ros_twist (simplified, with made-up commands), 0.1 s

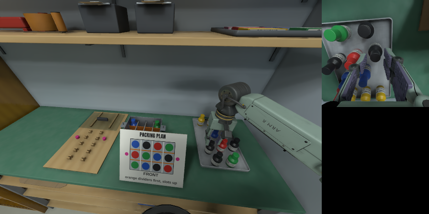R 590 -195 96, 0 0 -100, 8 100 0, 38. Base. Camera 243 9 527, 80 9 -60, 11 -99 0

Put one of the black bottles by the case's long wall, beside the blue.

twist: {linear: {x: 0.003, y: -0.002, z: -0.037}, angular: {x: 0.00, y: 0.00, z: 0.00}}
gripper: {position: 0.038}
cmd_vel: {linear: {x: 0.000, y: 0.000}, angular: {z: 0.00}}
